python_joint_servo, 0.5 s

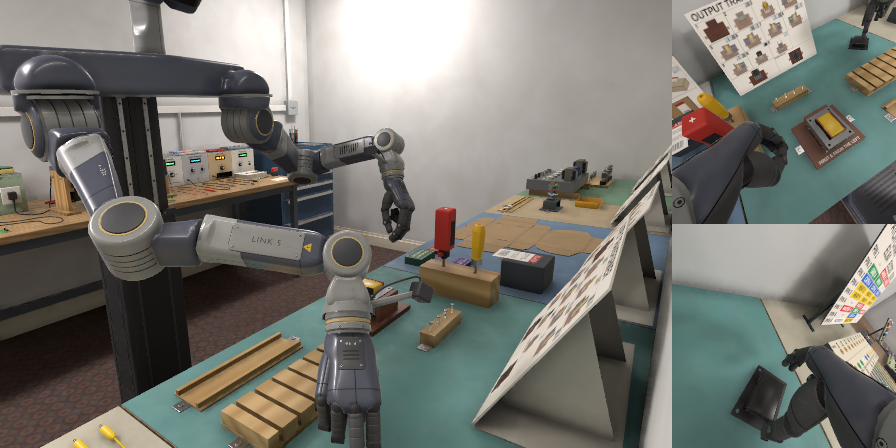R joints 4 63 -68 39 20 -80 90, 669 -151 66, -1 0 -100, 61 -79 -1, 88, tips 15 -5 124, 24 98 125, 6 98 125, -10 40 66, -21 39 59. L joints 98 62 -77 96 84 -88 -6, 359 407 171, -31 -30 -90, -95 13 29, 0, tips 21 -66 110, 21 -80 126, 5 -79 130, -9 -33 67, -20 -34 62. Torso joints 629. Base. Camera 934 -541 479, -59 77 -25, 79 61 -2
right.servo_j([0.068, 1.101, -1.186, 0.682, 0.341, -1.401, 1.576])
right.gripper.move(0.088)
right.move_thumb(0.015, -0.005, 0.124)
right.move_index(0.024, 0.098, 0.125)
right.move_middle(0.006, 0.098, 0.125)
right.move_ring(-0.010, 0.040, 0.066)
right.move_little(-0.021, 0.039, 0.059)
left.servo_j([1.706, 1.083, -1.343, 1.668, 1.460, -1.528, -0.097])
left.gripper.move(0.000)
left.move_thumb(0.021, -0.066, 0.110)
left.move_index(0.021, -0.080, 0.126)
left.move_middle(0.005, -0.079, 0.130)
left.move_ring(-0.009, -0.033, 0.067)
left.move_little(-0.020, -0.034, 0.062)
torso.move(0.629)
base.move(0.000, 0.000, 0.000)

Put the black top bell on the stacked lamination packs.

right.servo_j([0.064, 1.099, -1.189, 0.670, 0.338, -1.384, 1.576])
right.move_middle(0.007, 0.098, 0.125)
left.servo_j([1.793, 1.039, -1.314, 1.670, 1.555, -1.510, -0.804])
left.move_index(0.020, -0.081, 0.126)
left.move_ring(-0.010, -0.033, 0.067)
left.move_little(-0.018, -0.034, 0.062)
